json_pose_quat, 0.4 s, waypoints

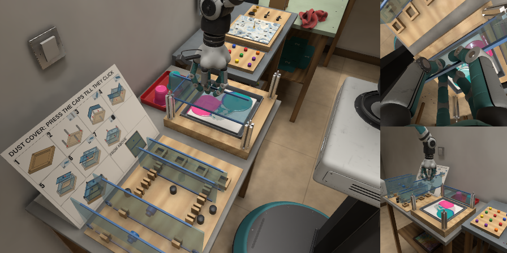R 512 10 227, -2 10 -99, 1 -99 -10, 1, tips 0 -9 147, 25 -9 147, 5 6 145, -6 6 146, -25 -9 147. Base. Camera 239 626 777, 33 -59 -73, -87 -49 0
{"arm": {"position": [0.512, 0.010, 0.227], "rotation": [0.052, -0.999, -0.005, 0.012], "gripper": 0.001, "thumb": [0.000, -0.009, 0.147], "index": [0.025, -0.009, 0.147], "middle": [0.005, 0.006, 0.145], "ring": [-0.006, 0.006, 0.146], "little": [-0.025, -0.009, 0.147]}, "base": [0.000, 0.000, 0.000]}

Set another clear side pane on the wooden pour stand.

{"arm": {"position": [0.512, 0.010, 0.218], "gripper": 0.000, "thumb": [0.000, -0.002, 0.142], "index": [0.024, -0.001, 0.145], "middle": [-0.005, -0.006, 0.134], "ring": [0.003, -0.003, 0.138], "little": [-0.024, -0.001, 0.146]}}
